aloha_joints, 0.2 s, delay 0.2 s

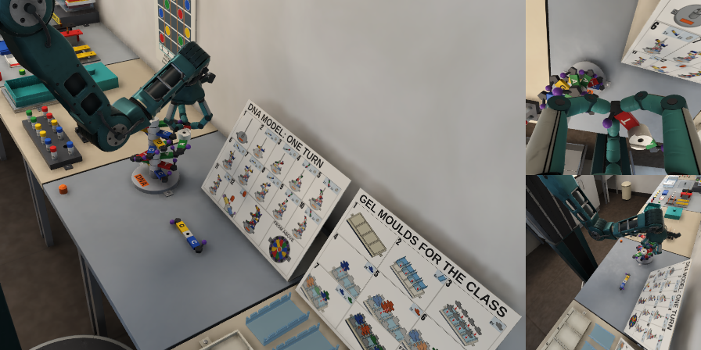R joints -13 19 97 34 -95 127, 479 153 214, -1 -2 -100, -24 -97 3, 19, tips 0 -14 135, 17 10 136, -17 10 136. Torso joints 839. Base. Camera -91 -939 1016, 49 63 -61, 83 -56 8
[-0.230, 0.332, 1.696, 0.592, -1.664, 2.218, 0.13, 0.000, -0.014, 0.135, 0.017, 0.010, 0.136, -0.017, 0.010, 0.136, 0.839, 0.000, 0.000, 0.000]

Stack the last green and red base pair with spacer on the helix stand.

[-0.456, 0.411, 1.773, 0.354, -1.597, 2.686, 0.03, 0.000, -0.012, 0.134, 0.011, 0.007, 0.133, -0.010, 0.005, 0.131, 0.839, 0.000, 0.000, 0.000]
